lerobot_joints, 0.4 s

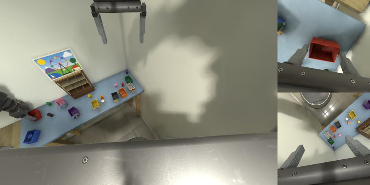R joints 157 -9 -131 89 -29 66 -158, 440 30 514, 0 0 -100, 0 100 0, 110. L joints 82 70 -119 55 -57 18 30, 394 734 42, 0 1 -100, 77 63 0, 80. Torso joints 735. Base. Camera 120 -3 670, 55 -3 -84, -6 -100 0
{"right_j1.pos": 157.4, "right_j2.pos": -9.4, "right_j3.pos": -131.1, "right_j4.pos": 89.0, "right_j5.pos": -28.5, "right_j6.pos": 66.4, "right_j7.pos": -157.8, "right_grip.pos": 100, "left_j1.pos": 81.6, "left_j2.pos": 70.4, "left_j3.pos": -119.2, "left_j4.pos": 54.5, "left_j5.pos": -57.0, "left_j6.pos": 17.6, "left_j7.pos": 29.6, "left_grip.pos": 72, "t1.pos": 735.4, "forward.pos": 0.0, "left.pos": 0.0, "turn_left.pos": 0.0}

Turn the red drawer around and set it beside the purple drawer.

{"right_j1.pos": 157.4, "right_j2.pos": -9.4, "right_j3.pos": -131.1, "right_j4.pos": 89.0, "right_j5.pos": -28.5, "right_j6.pos": 66.5, "right_j7.pos": -157.8, "right_grip.pos": 100, "left_j1.pos": 81.7, "left_j2.pos": 70.5, "left_j3.pos": -119.2, "left_j4.pos": 54.6, "left_j5.pos": -57.0, "left_j6.pos": 17.5, "left_j7.pos": 29.6, "left_grip.pos": 60, "t1.pos": 735.5, "forward.pos": 0.0, "left.pos": 0.0, "turn_left.pos": 0.0}
